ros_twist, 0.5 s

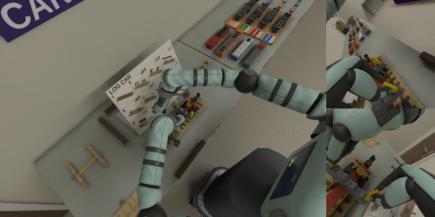R 581 55 978, 0 0 -100, -3 100 0, 0, tips 13 29 104, 13 47 105, 5 37 58. L 482 49 978, 0 0 -100, -2 100 0, 1, tips 13 -27 104, 14 -44 105, 5 -37 58. Base. Camera 301 310 1711, 36 -34 -87, -74 -67 -4

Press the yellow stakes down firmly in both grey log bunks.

right_twist: {linear: {x: 0.000, y: 0.000, z: -0.004}, angular: {x: 0.00, y: 0.00, z: 0.00}}
right_gripper: {position: 0.000}
right_thumb: {thumb_x: 0.000, thumb_y: 0.000, thumb_z: 0.000}
right_index: {index_x: 0.000, index_y: 0.000, index_z: 0.000}
right_middle: {middle_x: 0.000, middle_y: 0.000, middle_z: -0.006}
left_twist: {linear: {x: -0.001, y: -0.002, z: -0.005}, angular: {x: 0.00, y: 0.00, z: 0.00}}
left_gripper: {position: 0.000}
left_thumb: {thumb_x: 0.000, thumb_y: 0.000, thumb_z: 0.000}
left_index: {index_x: 0.000, index_y: 0.000, index_z: 0.000}
left_middle: {middle_x: 0.000, middle_y: 0.000, middle_z: -0.009}
cmd_vel: {linear: {x: 0.000, y: 0.000}, angular: {z: 0.000}}
